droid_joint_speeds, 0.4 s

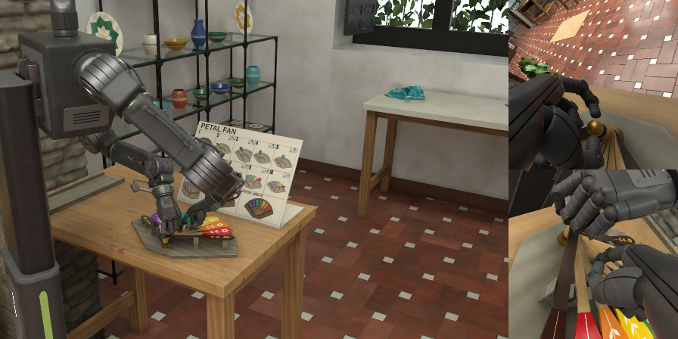R joints 37 42 -77 88 93 -61 -93, 343 -135 885, -1 1 -100, -56 83 1, 0, tips 27 66 79, 24 92 102, 4 34 54, -8 31 49, -19 32 45. L joints 23 14 -78 95 -136 54 147, 249 -110 890, 0 0 -100, 19 98 0, 7, tips 8 -25 91, 22 -52 92, 5 -38 62, -9 -35 55, -18 -33 49. Torso joints 930. Base. Camera -358 -1390 1639, 55 76 -36, 81 -58 2

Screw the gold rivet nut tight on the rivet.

[0.00, 0.00, 0.00, 0.00, 0.00, 0.00, 0.00, 1.00, 0.000, 0.000, 0.000, -0.002, 0.002, -0.001, 0.000, 0.000, 0.000, 0.000, 0.000, 0.000, 0.000, 0.000, 0.000, 0.00, 0.00, 0.00, 0.00, 0.00, 0.00, 0.00, 0.96, 0.011, -0.013, -0.005, -0.011, 0.017, -0.005, 0.000, 0.000, 0.000, 0.000, 0.000, 0.000, 0.000, 0.000, 0.000, 0.000, 0.000, 0.000, 0.000]
